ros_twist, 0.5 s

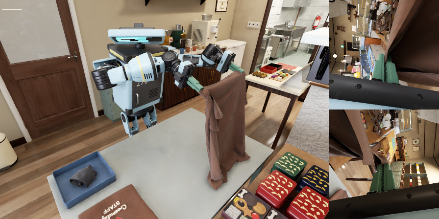R 657 -157 1344, 95 -7 -31, 31 -2 95, 2. L 659 168 1341, 95 -1 -30, -30 1 -95, 3. Base. Camera 1071 -711 1649, -64 57 -51, 66 75 0

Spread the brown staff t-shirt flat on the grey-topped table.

right_twist: {linear: {x: -0.121, y: 0.000, z: -0.104}, angular: {x: 0.01, y: 0.23, z: 0.04}}
right_gripper: {position: 0.000}
left_twist: {linear: {x: -0.122, y: 0.001, z: -0.104}, angular: {x: 0.00, y: 0.24, z: -0.01}}
left_gripper: {position: 0.000}
cmd_vel: {linear: {x: 0.000, y: 0.000}, angular: {z: 0.000}}
